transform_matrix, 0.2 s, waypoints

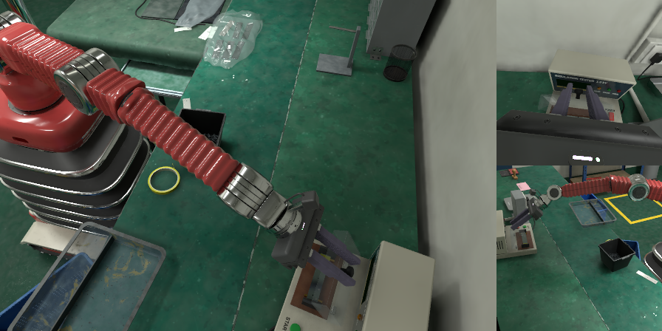R 971 -347 143, 80 -12 -58, -15 -99 0, 34. Camera 839 -632 827, -15 57 -81, 97 24 0
matrix: 0.576 -0.151 0.804 0.971 -0.091 -0.989 -0.121 -0.347 0.813 -0.003 -0.583 0.143; gripper: 0.034

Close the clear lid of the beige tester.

matrix: 0.580 -0.161 0.799 0.973 -0.101 -0.987 -0.126 -0.348 0.809 -0.008 -0.588 0.142; gripper: 0.019
